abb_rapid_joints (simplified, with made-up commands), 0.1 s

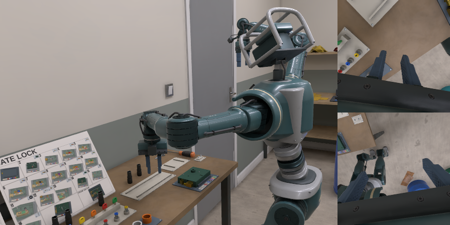R joints 6 139 21 91 -37 109 -163, 311 -358 505, 0 0 -100, 0 -100 0, 110. L joints 98 75 -102 113 91 -85 -17, 398 356 139, 0 -1 -100, -81 -58 0, 30. Torso joints 440. Base. Camera -288 1181 595, 58 -79 -21, -81 -58 -5
T_ROB_R: MoveAbsJ [6.5,138.6,20.9,90.8,-37.3,109.2,-162.9], v10, fine, tool0;
T_ROB_R: g_MoveTo 110.0;
T_ROB_L: MoveAbsJ [97.8,75.1,-101.5,112.8,90.5,-85.1,-16.7], v10, fine, tool0;
T_ROB_L: g_MoveTo 30.5;
Set_torso [439.7];
Set_base [0.0,0.0,0.0];

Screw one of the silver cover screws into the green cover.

T_ROB_R: MoveAbsJ [6.4,138.6,20.9,90.8,-37.4,109.2,-162.9], v10, fine, tool0;
T_ROB_L: MoveAbsJ [98.1,78.2,-100.2,110.1,90.8,-86.7,-8.1], v300, fine, tool0;
Set_base [0.2,0.0,0.0];
